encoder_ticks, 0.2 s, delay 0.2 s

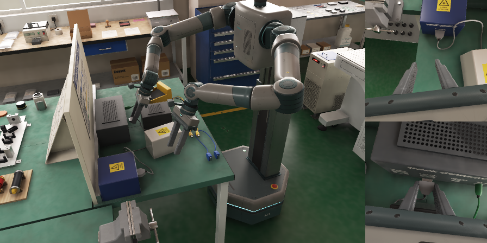R joints 78 16 -102 81 -128 68 82, 754 -51 59, 45 -4 -89, -9 -100 0, 38. L joints 81 61 -89 108 -119 71 62, 665 392 172, 42 7 -91, 17 -99 0, 49. Torso joints 811. Base. Camera 929 1294 968, -26 -77 -58, -94 35 -4
2934,2229,892,2969,593,2818,2986,38,2964,2740,1030,3280,690,2861,2755,49,811,0,0,2048

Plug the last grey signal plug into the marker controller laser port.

2927,2202,917,2850,714,2804,2856,28,2964,2740,1030,3281,690,2861,2755,49,811,0,0,2048
